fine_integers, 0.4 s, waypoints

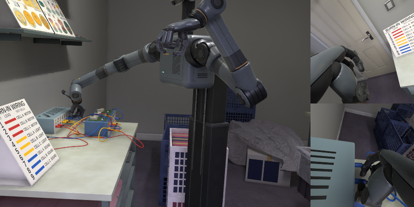R 429 -737 854, 30 -19 -94, -78 -61 -12, 6, tips 19 30 107, 25 61 109, 6 44 75, -13 40 67. L 391 440 1297, 20 -2 -98, -97 11 -20, 10, tips 18 -28 107, 26 -65 109, 6 -44 75, -13 -40 67. Base. Camera 924 1380 1307, -45 -88 -16, -89 45 4
42853,-73705,85375,27320,-13610,5537,564,1872,3020,10733,2525,6115,10864,560,4353,7481,-1309,4003,6661,39102,44000,129749,-20021,22329,-2284,1012,1756,-2768,10735,2559,-6475,10872,560,-4385,7458,-1306,-3974,6686,0,0,0

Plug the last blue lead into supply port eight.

42778,-73306,85129,29214,-10652,4539,708,1617,3002,10824,2533,6106,10870,560,4362,7480,-1331,4022,6602,39171,43973,129741,-20025,22332,-2277,1028,1728,-2806,10671,2546,-6532,10827,560,-4385,7448,-1341,-4046,6638,0,0,0
